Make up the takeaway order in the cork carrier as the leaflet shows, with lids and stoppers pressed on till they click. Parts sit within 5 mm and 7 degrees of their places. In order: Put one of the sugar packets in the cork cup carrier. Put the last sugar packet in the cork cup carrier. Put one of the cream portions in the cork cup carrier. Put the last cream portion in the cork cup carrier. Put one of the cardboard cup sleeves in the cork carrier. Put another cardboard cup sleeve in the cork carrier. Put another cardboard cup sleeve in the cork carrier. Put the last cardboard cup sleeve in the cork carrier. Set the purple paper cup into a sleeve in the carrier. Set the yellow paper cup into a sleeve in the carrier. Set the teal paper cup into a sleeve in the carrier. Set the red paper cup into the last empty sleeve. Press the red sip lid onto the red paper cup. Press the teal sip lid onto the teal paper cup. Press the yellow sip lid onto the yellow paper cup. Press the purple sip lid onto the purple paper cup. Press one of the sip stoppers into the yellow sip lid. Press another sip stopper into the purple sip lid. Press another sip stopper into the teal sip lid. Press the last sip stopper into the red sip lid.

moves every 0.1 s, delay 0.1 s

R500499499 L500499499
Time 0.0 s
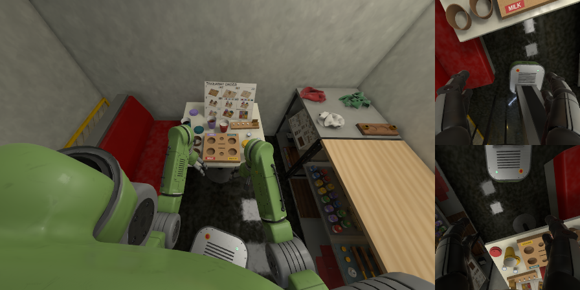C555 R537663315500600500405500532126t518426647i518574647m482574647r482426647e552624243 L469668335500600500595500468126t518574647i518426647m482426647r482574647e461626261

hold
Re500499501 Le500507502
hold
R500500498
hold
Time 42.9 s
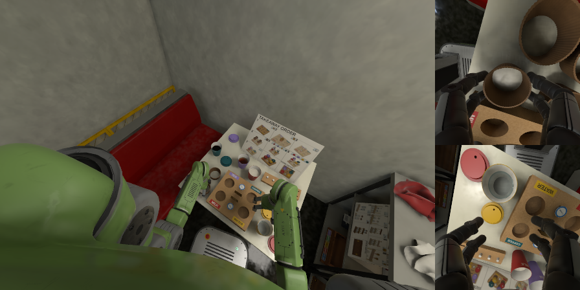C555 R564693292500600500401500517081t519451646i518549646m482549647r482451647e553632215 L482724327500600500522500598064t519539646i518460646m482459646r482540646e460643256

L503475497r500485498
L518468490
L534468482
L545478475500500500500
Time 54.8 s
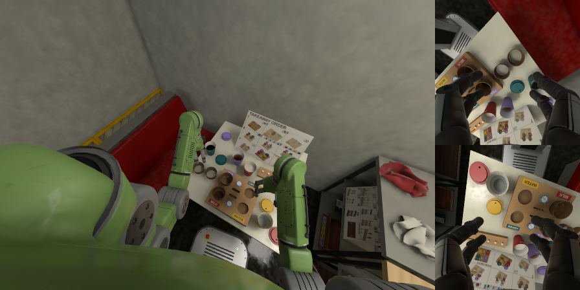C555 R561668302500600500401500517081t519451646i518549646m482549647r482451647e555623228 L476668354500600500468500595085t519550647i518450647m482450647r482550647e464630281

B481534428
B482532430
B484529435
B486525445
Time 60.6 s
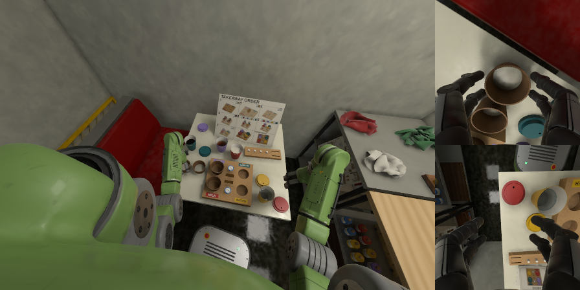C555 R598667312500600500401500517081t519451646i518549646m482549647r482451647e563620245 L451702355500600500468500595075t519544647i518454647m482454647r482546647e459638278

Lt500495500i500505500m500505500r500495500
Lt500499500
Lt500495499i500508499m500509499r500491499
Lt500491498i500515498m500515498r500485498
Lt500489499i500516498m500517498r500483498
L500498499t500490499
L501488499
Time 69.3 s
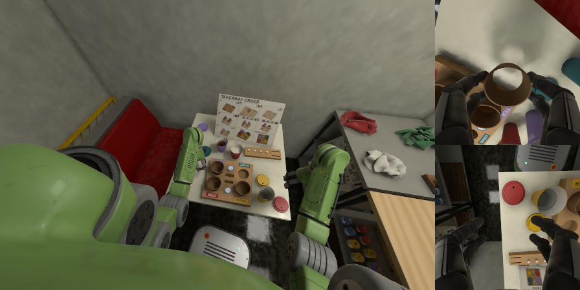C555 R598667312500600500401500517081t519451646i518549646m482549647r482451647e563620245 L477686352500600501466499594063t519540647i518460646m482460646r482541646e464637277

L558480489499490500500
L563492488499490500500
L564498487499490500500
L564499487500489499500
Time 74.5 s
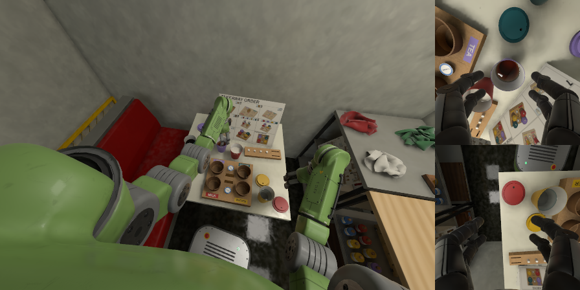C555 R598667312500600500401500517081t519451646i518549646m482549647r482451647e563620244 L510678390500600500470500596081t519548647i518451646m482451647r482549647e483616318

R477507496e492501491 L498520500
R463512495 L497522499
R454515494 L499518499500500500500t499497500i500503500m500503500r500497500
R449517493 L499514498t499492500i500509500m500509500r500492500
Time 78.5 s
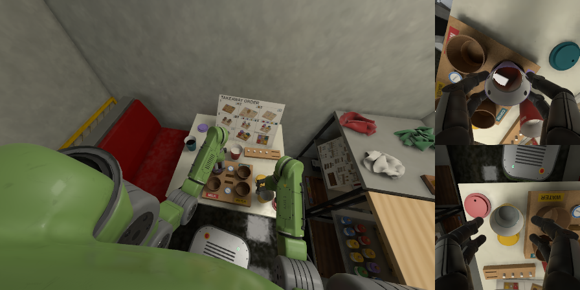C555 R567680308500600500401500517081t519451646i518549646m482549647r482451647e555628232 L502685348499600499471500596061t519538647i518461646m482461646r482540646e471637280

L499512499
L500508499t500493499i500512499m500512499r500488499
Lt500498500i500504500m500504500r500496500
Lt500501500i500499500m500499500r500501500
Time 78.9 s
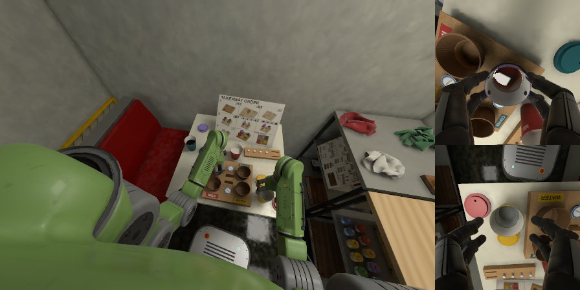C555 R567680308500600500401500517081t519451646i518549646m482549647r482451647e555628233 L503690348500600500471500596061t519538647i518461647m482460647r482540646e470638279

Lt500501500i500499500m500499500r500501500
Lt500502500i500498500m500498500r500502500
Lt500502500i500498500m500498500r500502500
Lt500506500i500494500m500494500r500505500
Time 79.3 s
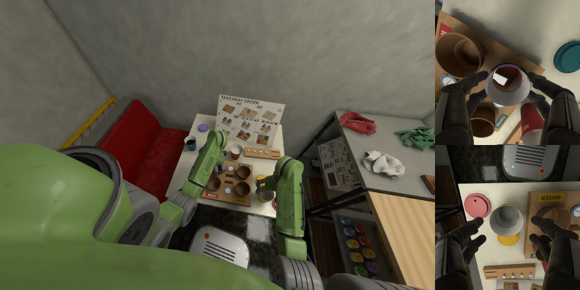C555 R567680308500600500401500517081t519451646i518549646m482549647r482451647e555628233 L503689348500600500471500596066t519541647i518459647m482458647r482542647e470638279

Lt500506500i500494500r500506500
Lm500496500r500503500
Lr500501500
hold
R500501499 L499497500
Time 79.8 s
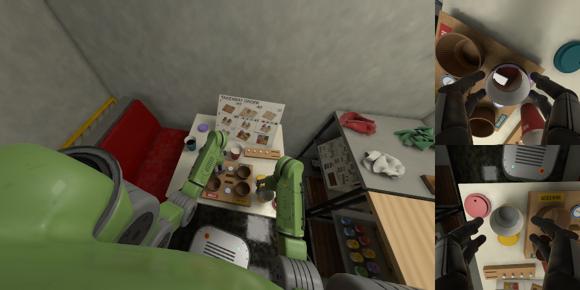C555 R567680308500600500401500517081t519451646i518549646m482549647r482451647e555628233 L503689348500600500471500596078t519547647i518453647m482453647r482547647e470638279

R501509499 L499488500
R501518499 L497479501t500502500i500498500m500498500r500502500
R501521499 L487477513
R500519499t500504500i500497500m500497500r500503500 L474481527
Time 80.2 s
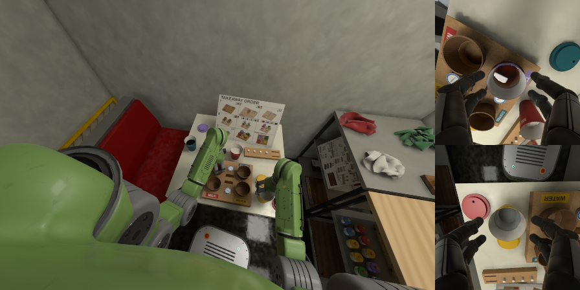C555 R567685308500600500401500517081t519451646i518549646m482549647r482451647e555630232 L501684349500600500471500596079t519548647i518452647m482453647r482548647e470637279

R500514499t500509500i500491500m500492500r500508500 L465487537
R499509500t500512500i500488500m500488500r500512500 L460494541
R499504499t500510500i500488500m500488500r500512500 L458498543
Rt500501500i500497500m500497500r500503500 L458499543
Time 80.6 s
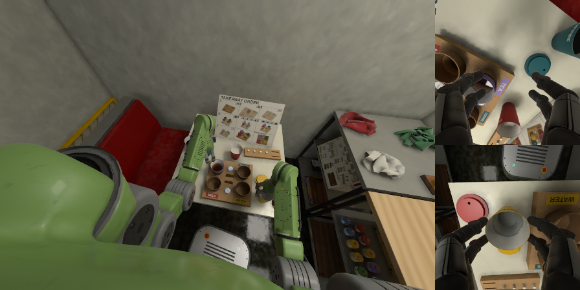C555 R567690308500600500401500517065t519460647i518541647m482542647r482459647e555632232 L487680364500600499471501596081t519549647i518452647m482452647r482549647e469633290

Rt500504499i500493499m500492499r500507499 L458499542
R500500499t500509498i500487498m500486498r500513498 L458499542
Rt500510499i500486498m500485498r500515498 L460499541
Rr500514498 L463498539
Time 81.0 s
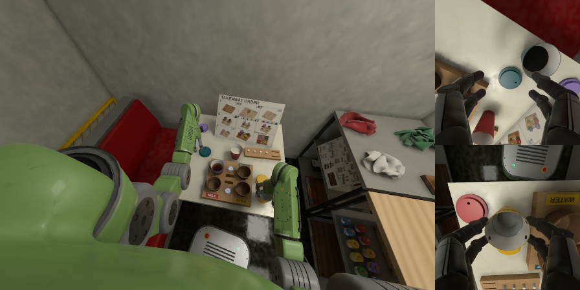C555 R567690308500600500401500517062t519461646i518539646m482540646r482460646e555632232 L469680382500600499471501596081t519549647i518452647m482452647r482549647e465627305

L471498530
L480499520
L490499509
hold
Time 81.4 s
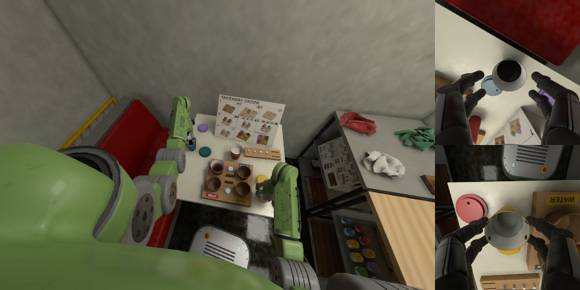C555 R568690308500600500401500517062t519461646i518539646m482540646r482460646e555632231 L458680394500600499471501596081t519549647i518452647m482452647r482549647e460620316

hold
hold
hold
hold
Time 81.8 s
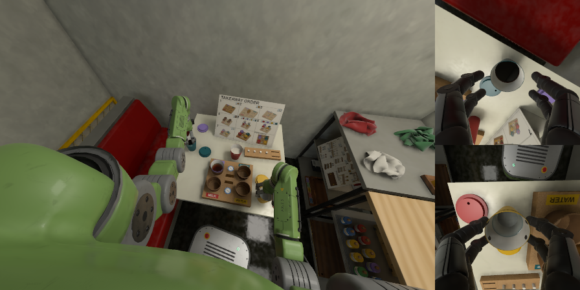C555 R567690308500600500401500517062t519461646i518539646m482540646r482460646e555632231 L457679394500600500471500596081t519549647i518452647m482452647r482549647e460620317

L501500499
R501499498 L502499499
hold
hold
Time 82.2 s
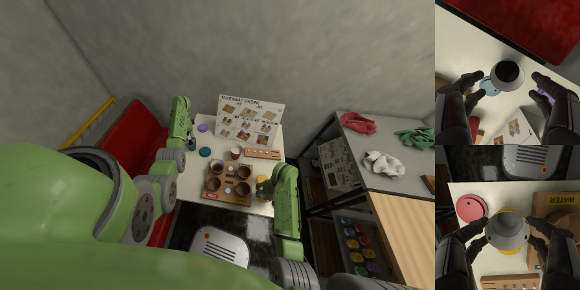C555 R568690307500600500401500517062t519461646i518539646m482540646r482460646e555632231 L458680394500600500471500596081t519549647i518452647m482452647r482549647e460620317

hold
R500492499
R500482499
R500472500
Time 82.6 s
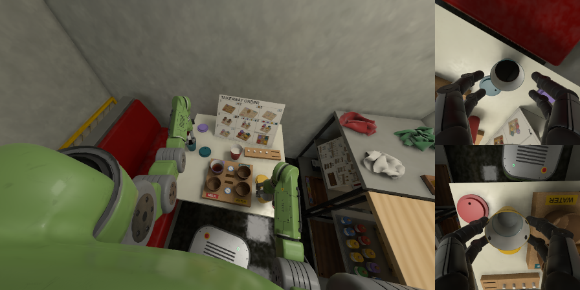C555 R568688307500600500401500517062t519461646i518539646m482540646r482460646e555632231 L458679394500600500471500596081t519549647i518452647m482452647r482549647e460620317

R497466500
R491462501
R485463503
R476470506499499500500
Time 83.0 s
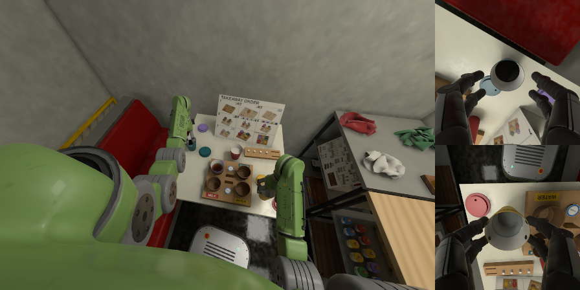C555 R565674308500600501401500517062t519461647i518539646m482540646r482460646e555628232 L458679394500600500471500596081t519549647i518452647m482452647r482549647e460620317

R468479509499498500500
R462490510
R461498510500499501500
R463503509500499501500
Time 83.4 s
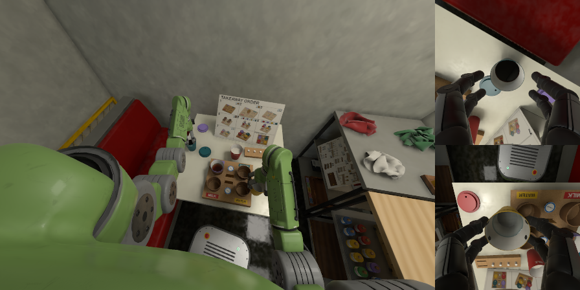C555 R551667312501600500401501515062t519461647i518539646m482540646r482460646e555624237 L458679394500600500471500596081t519549647i518452647m482452647r482549647e460620317

R467504508500498501500
R475503506
R483501504501499501500
R492500501
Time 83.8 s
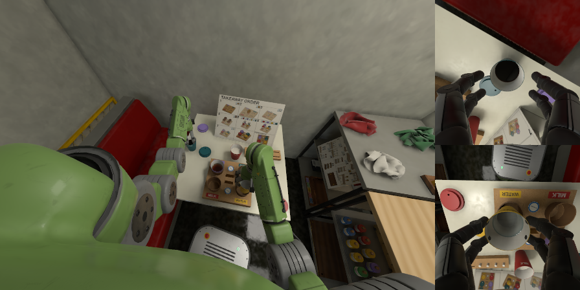C555 R539669315501600499401501513062t519461647i518539646m482540646r482460646e552626242 L458679394500600500471500596081t519549647i518452647m482452647r482549647e460620317

R498500499
hold
hold
R502506500
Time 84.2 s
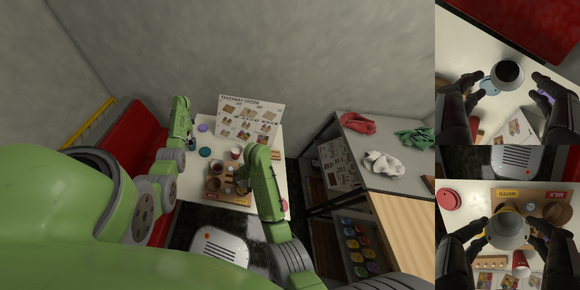C555 R537669316500600500401500513062t519461647i518539646m482540646r482460646e552626242 L458679394500600500471500596081t519549647i518452647m482452647r482549647e460620317

R503514500
R502521500
R501525499e501508497
R501526498
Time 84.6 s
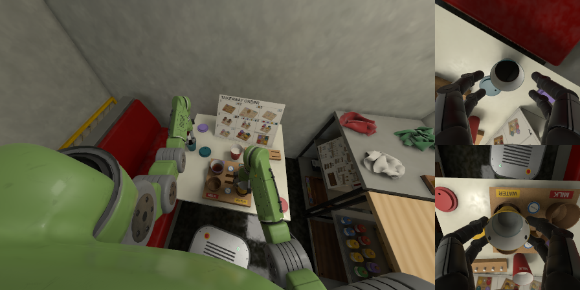C555 R538676316500600500401500513062t519461647i518539646m482540646r482460646e552629242 L458679394500600500471500596081t519549647i518452647m482452647r482549647e460620317

R501525498
R501521499
R501517499
R501512499
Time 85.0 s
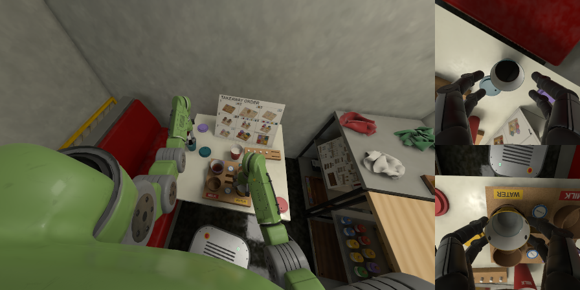C555 R538687316500600500401500513062t519461647i518539646m482540646r482460646e552632241 L458679394500600500471500596081t519549647i518452647m482452647r482549647e460620317

R500508498t499507499i501490499m501490499r501510499
Rt500502500i500497500m500496500r500503500
Rt500499500i500501500m500501500r500499500
Rt500499500i500501500m500501500r500499500
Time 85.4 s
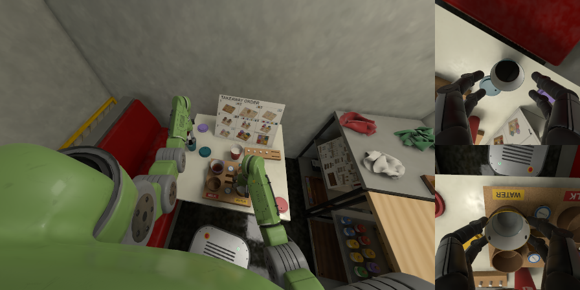C555 R538689316500600500401500513063t519460647i518539646m482541647r482459647e552633240 L458679394500600500471500596081t519549647i518452647m482452647r482549647e460620317

R501499499t500498500i500502500m500502500r500498500
Rt500498500i500502500m500502500r500498500
Rt500494500i500506500m500506500r500494500
Ri500507500r500495500
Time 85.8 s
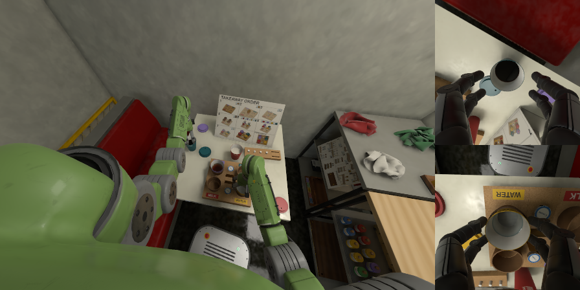C555 R538689316500600500401500513068t519458647i518542646m482543647r482457647e552633240 L458680394500600500471500596081t519549647i518452647m482452647r482549647e460620317

Ri500505500m500503500
Ri500502500m500501500
hold
R500498499 L500500499500499500500
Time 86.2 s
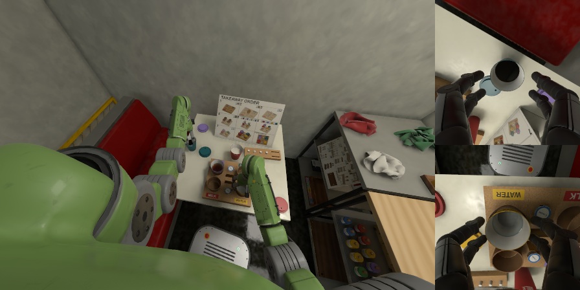C555 R538689316500600500401500513078t519453647i518547646m482547647r482453647e552633240 L458679394500600500471500596081t519549647i518452647m482452647r482549647e460620317

R500490499 L500503498500494500500
R503481498t499499500i500501500m500501500r500499500 L500506498500489500500
R517479493 L501507498500486500500
R533484488 L501506498501486500500
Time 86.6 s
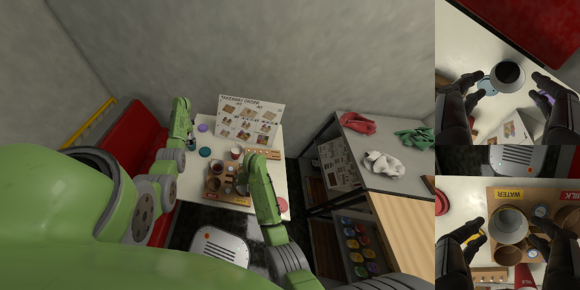C555 R539684316500600500401500513078t519453647i518547646m482547647r482453647e553632240 L458682394500600500461500592081t519549647i518452647m482452647r482549647e460620317

R546493483 L501507498501486500500
R552501481 L501507498500487500500
R554506480 L501511499500492500500
R555508481 L500515499t500496500i500503500m500502500r500497500
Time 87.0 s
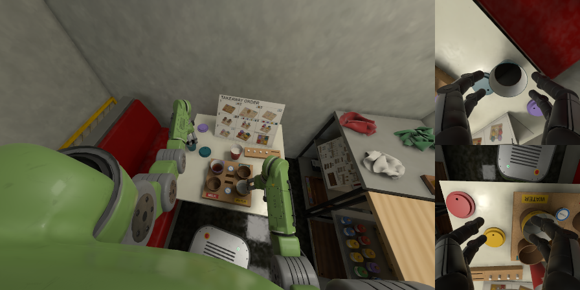C555 R558682309499600500401499513079t518452647i518548646m482548647r482452647e555631234 L458685394500600500444500583081t519549647i518452647m482452647r482549647e460621317

R554510481 L500514498t500491500i500508500m500508500r500492500
R553512481 L500509499t500488500i500512500m500512500r500488500
R548518482 L500504499t500490500i500511500m500512500r500488500
R541525484 Lt500500499i500502500m500502500r500498500
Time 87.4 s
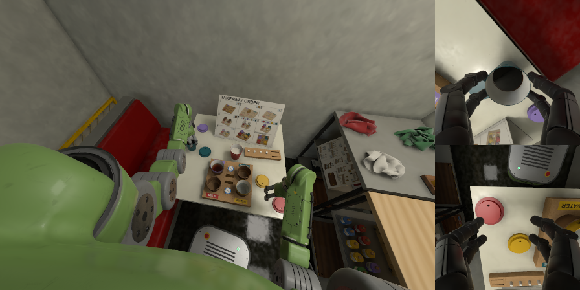C555 R581687302499600500401499513079t518452647i518548646m482548647r482452647e555631229 L458691394500600500444500583065t519540647i518459647m482459647r482541647e460622317

R527525490 Lt500497499i500506499m500507499r500493499
R513521495 Lt500493499i500512498m500513498r500487498
R504513498 Lt500491499i500513498m500514498r500485498
hold
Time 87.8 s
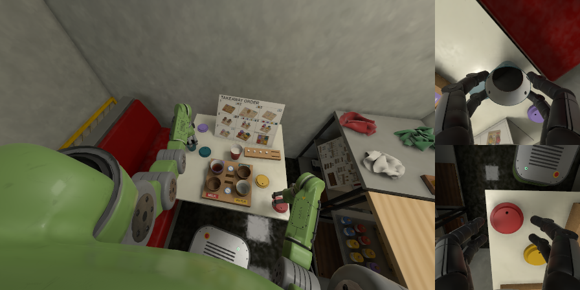C555 R590696299499600500401499513079t518452647i518548646m482548647r482452647e556634230 L458691394500600500444500583062t519540646i518461646m482460646r482540646e459622317

hold
hold
hold
hold
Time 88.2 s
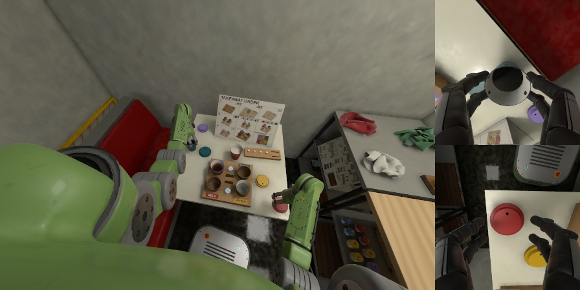C555 R590697299500600500401500513079t518452647i518548646m482548647r482452647e556634229 L458691394500600500444500583062t519539646i518461646m482460646r482540646e460622317

hold
L500498499
hold
hold
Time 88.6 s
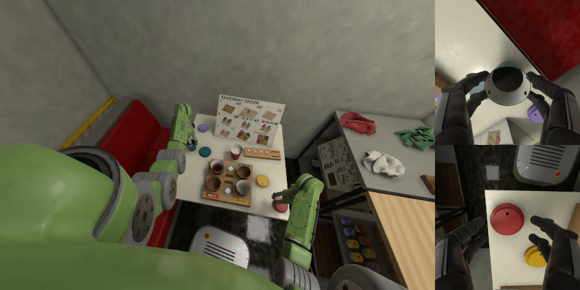C555 R590697298500600500401500513079t518452647i518548646m482548647r482452647e556634229 L458691394500600500444500583062t519539646i518461646m482460646r482540646e460622317

L501490499
L504481497
L516478493500499500500
L528479487
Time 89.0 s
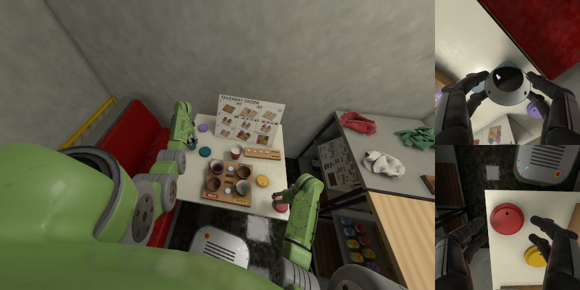C555 R590697298500600500401500513079t518452647i518548646m482548647r482452647e556634229 L459686393500600500443500582062t519539646i518461646m482460646r482540646e460622316

L536482485
L539486484
L541489483
L541490483500499500500
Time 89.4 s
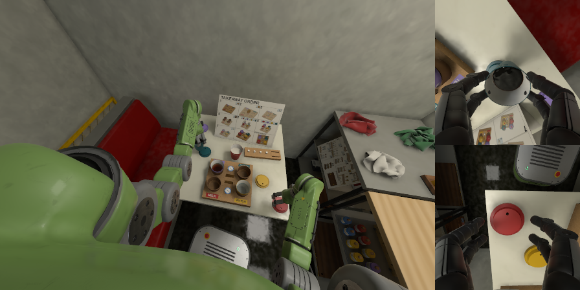C555 R590697299500600500401500513079t518452647i518548646m482548647r482452647e555634229 L474680388500600500443500582062t519539646i518461646m482460646r482540646e465624311

L541490482
L540490482
L539490481
L539491479
